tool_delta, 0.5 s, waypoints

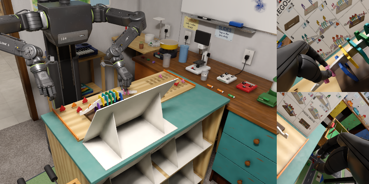R -368 543 849, 0 100 0, 64 0 -76, 19, tips 13 24 105, 20 55 105, 5 55 105, -9 34 55, -19 34 49. L -52 605 1042, 3 100 -5, -67 6 74, 6, tips 13 -24 105, 13 -48 106, 5 -37 55, -8 -35 50, -18 -34 45. Base. Camera 721, 2 51 86, 100 -4 0

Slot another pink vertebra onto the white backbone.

R500500500500500500501t500500500i500500500r500500500l500500500 L451512478500500500516t499509500i499486499m500502505r500502503l500500501 B500500500
